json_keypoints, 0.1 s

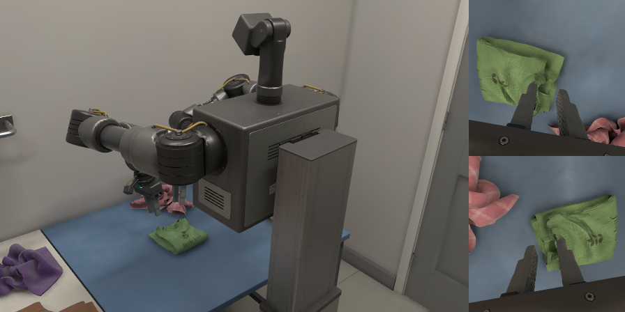R 503 -63 906, -13 15 -98, -99 -5 12, 26. L 498 48 907, -13 -16 -98, 99 2 -13, 26. Base. Camera -666 824 1755, 65 -64 -41, -69 -72 4
{"right": {"points": [518.6, -80.7, 1023.5, 526.0, -61.5, 903.0, 480.0, -63.8, 908.7]}, "left": {"points": [513.3, 66.6, 1024.5, 521.2, 48.3, 903.9, 475.2, 47.3, 909.9]}, "base": [0.0, 0.0, 0.000]}

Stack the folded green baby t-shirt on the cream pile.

{"right": {"points": [493.9, -81.2, 1042.9, 515.0, -61.2, 922.4, 452.9, -63.8, 927.2]}, "left": {"points": [487.5, 66.6, 1044.0, 510.1, 48.9, 923.4, 447.9, 47.0, 928.2]}, "base": [0.1, 0.0, 0.000]}
